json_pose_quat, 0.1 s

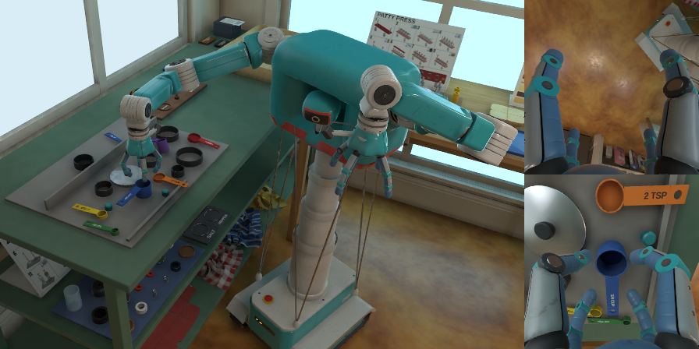R 573 -267 93, -1 1 -100, 41 91 0, 59, tips 0 -36 123, 36 0 123, 0 36 123, -36 0 123. L 422 370 366, 1 0 -100, 1 -100 0, 126, tips 0 73 123, 73 0 123, 0 -73 123, -73 0 123. Base. Camera 1219 820 987, -60 -55 -58, -71 70 7
{"right": {"position": [0.573, -0.267, 0.093], "rotation": [0.006, -0.210, -0.978, -0.002], "gripper": 0.059, "thumb": [0.000, -0.036, 0.123], "index": [0.036, 0.000, 0.123], "middle": [0.000, 0.036, 0.123], "ring": [-0.036, 0.000, 0.123]}, "left": {"position": [0.422, 0.370, 0.366], "rotation": [0.001, -1.000, -0.004, -0.003], "gripper": 0.126, "thumb": [0.000, 0.073, 0.123], "index": [0.073, 0.000, 0.123], "middle": [0.000, -0.073, 0.123], "ring": [-0.073, 0.000, 0.123]}, "base": [0.000, 0.000, 0.000]}

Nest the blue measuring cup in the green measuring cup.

{"right": {"position": [0.575, -0.267, 0.073], "rotation": [0.001, -0.203, -0.979, 0.000], "gripper": 0.060, "thumb": [0.000, -0.037, 0.123], "index": [0.037, 0.000, 0.123], "middle": [0.000, 0.037, 0.123], "ring": [-0.037, 0.000, 0.123]}}
